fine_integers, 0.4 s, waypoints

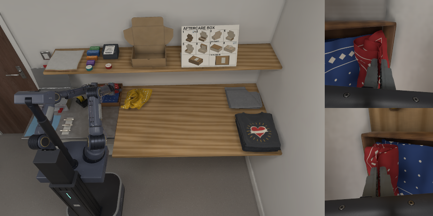R 741 -194 918, 74 3 -67, -68 1 -74, 4. L 758 -44 908, 74 -4 -67, 67 -1 74, 4. Base. Camera -845 -709 2449, 66 3 -75, 1 -100 -3
74076,-19443,91790,-17262,17152,-7264,366,75780,-4396,90777,17385,16988,7270,398,0,0,0

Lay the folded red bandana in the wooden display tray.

70087,-19412,88314,-18581,18504,-5678,70,71747,-4399,87733,18661,18316,5670,95,2,8,0
